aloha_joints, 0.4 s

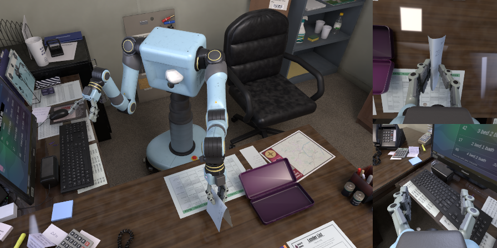R joints 34 -1 137 -1 -101 -1, 564 -240 165, 87 0 -50, 0 -100 1, 104. L joints 77 21 53 2 -106 29, 698 479 107, 22 18 -96, 71 -70 3, 18. Torso joints 248. Camera 1236 616 999, -67 -31 -68, -40 92 -2
[1.336, 0.360, 0.929, 0.037, -1.851, 0.498, 0.18, 0.599, -0.011, 2.386, -0.010, -1.764, -0.014, 1.00, 0.248]

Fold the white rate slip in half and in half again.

[1.344, 0.468, 0.866, 0.045, -1.761, 0.405, 0.09, 0.599, -0.010, 2.385, -0.010, -1.764, -0.013, 1.00, 0.248]
